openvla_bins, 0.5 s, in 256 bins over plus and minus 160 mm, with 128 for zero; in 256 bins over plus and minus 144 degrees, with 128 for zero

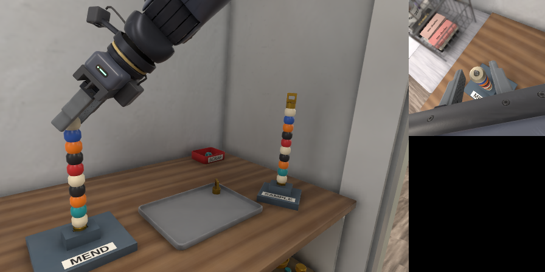R -206 -28 404, -74 65 19, 4 -25 97, 42. Base. Camera 314, 4 -97 -24

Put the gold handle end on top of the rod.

156 130 131 128 128 128 76 128 128 128
